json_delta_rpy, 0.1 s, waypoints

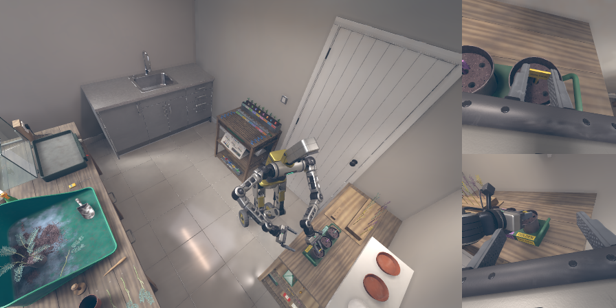R 568 -209 187, 61 75 -26, 77 -63 0, 110. L 655 4 65, 82 27 -50, 31 -95 -1, 29. Base. Camera 805 -892 1475, -62 30 -73, 33 94 11

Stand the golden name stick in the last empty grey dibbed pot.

{"right": {"position": {"x": -0.6, "y": 0.0, "z": 0.8}, "rotation": {"roll": -0.2, "pitch": 0.0, "yaw": -0.3}}, "left": {"position": {"x": -0.1, "y": 0.2, "z": 0.7}, "grip": 0.31}}
